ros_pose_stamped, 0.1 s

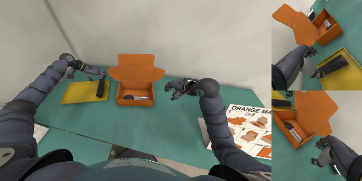R 456 -169 194, 7 3 -100, 91 40 7, 44, tips 15 17 125, 21 76 126, 4 77 125, -12 77 122, -27 79 109. L 594 331 141, 19 4 -98, -23 97 0, 76, tips 15 -1 125, 21 -92 126, 4 -92 125, -12 -93 121, -27 -92 108. Base. Head 5 52. Camera 125 6 630, 62 5 -78, 8 -100 0
right_pose: {position: {x: 0.4557, y: -0.1686, z: 0.1942}, orientation: {x: 0.548, y: 0.836, z: 0.030, w: 0.019}}
right_gripper: {position: 0.0443}
right_thumb: {thumb_x: 0.0151, thumb_y: 0.0172, thumb_z: 0.1246}
right_index: {index_x: 0.0208, index_y: 0.0765, index_z: 0.1257}
right_middle: {middle_x: 0.0039, middle_y: 0.0767, middle_z: 0.1251}
right_ring: {ring_x: -0.0125, ring_y: 0.0773, ring_z: 0.1215}
right_little: {little_x: -0.0272, little_y: 0.0791, little_z: 0.1093}
left_pose: {position: {x: 0.5938, y: 0.3313, z: 0.1413}, orientation: {x: -0.117, y: 0.989, z: 0.009, w: 0.095}}
left_gripper: {position: 0.0760}
left_thumb: {thumb_x: 0.0153, thumb_y: -0.0010, thumb_z: 0.1246}
left_index: {index_x: 0.0211, index_y: -0.0918, index_z: 0.1256}
left_middle: {middle_x: 0.0043, middle_y: -0.0923, middle_z: 0.1255}
left_ring: {ring_x: -0.0121, ring_y: -0.0927, ring_z: 0.1215}
left_little: {little_x: -0.0274, little_y: -0.0924, little_z: 0.1081}
base: {forward: 0.0000, left: 0.0000, turn_left: 0.000}
head: {pan: 0.080, tilt: 0.902}

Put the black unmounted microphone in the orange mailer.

right_pose: {position: {x: 0.4556, y: -0.1689, z: 0.1941}, orientation: {x: 0.547, y: 0.836, z: 0.030, w: 0.019}}
right_thumb: {thumb_x: 0.0153, thumb_y: 0.0170, thumb_z: 0.1248}
right_middle: {middle_x: 0.0039, middle_y: 0.0768, middle_z: 0.1259}
right_ring: {ring_x: -0.0124, ring_y: 0.0769, ring_z: 0.1215}
right_little: {little_x: -0.0271, little_y: 0.0793, little_z: 0.1093}
left_pose: {position: {x: 0.5980, y: 0.3447, z: 0.1402}, orientation: {x: -0.086, y: 0.991, z: 0.010, w: 0.100}}
left_thumb: {thumb_x: 0.0153, thumb_y: -0.0011, thumb_z: 0.1246}
left_index: {index_x: 0.0211, index_y: -0.0918, index_z: 0.1255}
left_middle: {middle_x: 0.0043, middle_y: -0.0925, middle_z: 0.1255}
left_ring: {ring_x: -0.0122, ring_y: -0.0931, ring_z: 0.1211}
left_little: {little_x: -0.0281, little_y: -0.0945, little_z: 0.1072}
